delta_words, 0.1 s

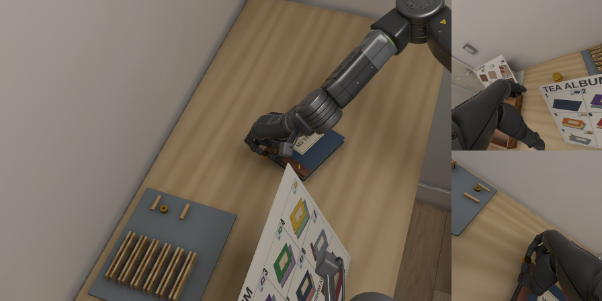R 66 1064 848, -1 100 0, -85 -1 53, 5, tips 18 32 106, 19 60 108, 7 45 63, -10 42 56, -22 42 51. L 32 797 240, 0 100 0, 99 0 13, 96, tips 15 12 123, 21 -106 124, 4 -106 125, -13 -107 122, -28 -104 102. Base. Camera 1116, -2 78 63, 100 2 0

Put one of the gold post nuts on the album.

R right 54 down 6 near 3 cw 7 tipright 1 close 5t500506497i501491495m500500500r500499501l500500500 L right 0 B500500500
